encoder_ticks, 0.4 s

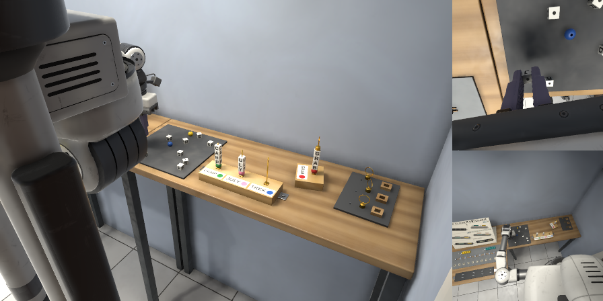R joints -101 97 97 106 85 81 157, 563 365 860, 0 -1 -100, 32 -95 1, 13. Torso joints 616. Base. Camera 50 -386 1323, 66 54 -52, 63 -77 -1
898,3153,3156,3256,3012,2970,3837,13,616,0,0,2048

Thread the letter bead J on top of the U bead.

930,3193,3104,3378,2972,2988,3713,0,616,0,0,2048
